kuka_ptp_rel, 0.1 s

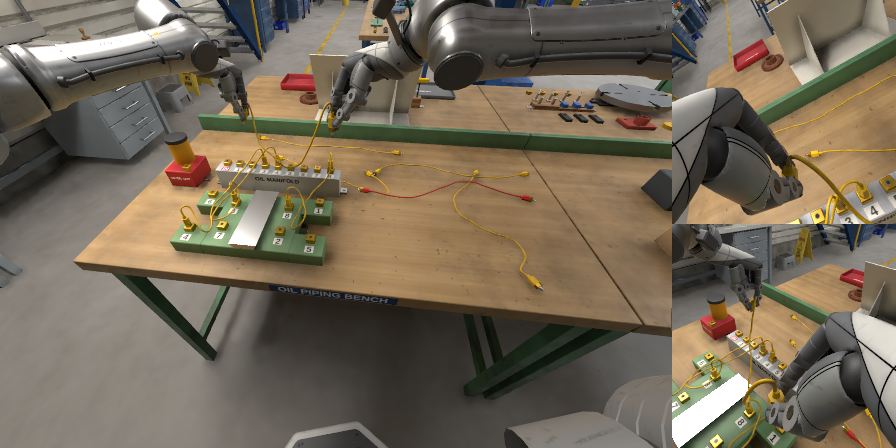R joints 98 73 -78 125 82 -46 84, 606 -81 320, -9 50 -86, 98 18 0, 2, tips 16 37 134, 18 62 136, 7 49 68, -11 47 60. L joints 94 45 -80 73 84 -53 41, 845 123 243, 0 -15 -99, -97 25 -4, 1, tips 16 -38 135, 18 -62 137, 7 -49 68, -11 -47 60. Torso joints 685. Base. Head -9 46. Camera 136 -10 535, 68 -11 -72, -15 -99 0

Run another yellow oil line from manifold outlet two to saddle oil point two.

R: PTP_REL {A1 -0.01, A2 0.12, A3 0.02, A4 0.09, A5 0.02, A6 0.04, A7 -0.02}
R: GRIP(0.0)
L: PTP_REL {A1 0.05, A2 0.01, A3 -0.02, A4 0.12, A5 -0.07, A6 -0.03, A7 0.13}
L: GRIP(0.0)
SET_base({forward 1.9, left 20.5, turn_left -0.66})
